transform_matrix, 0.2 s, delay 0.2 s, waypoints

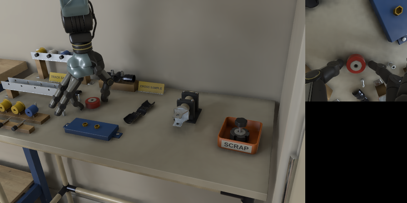R 575 312 24, 0 0 -100, -100 2 0, 63, tips 0 -44 176, 30 124 157, 0 42 178, -30 125 157. Camera 272 -558 500, 46 74 -49, 83 -56 -6
matrix: -0.024 -1.000 -0.001 0.575 -1.000 0.024 0.002 0.312 -0.002 0.001 -1.000 0.024; gripper: 0.063; thumb: 0.000 -0.044 0.176; index: 0.030 0.124 0.157; middle: 0.000 0.042 0.178; ring: -0.030 0.125 0.157

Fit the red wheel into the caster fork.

matrix: -0.025 -1.000 0.002 0.575 -1.000 0.025 0.003 0.312 -0.003 -0.002 -1.000 0.024; gripper: 0.045; thumb: 0.000 -0.034 0.176; index: 0.030 0.125 0.157; middle: 0.000 0.032 0.178; ring: -0.030 0.124 0.157
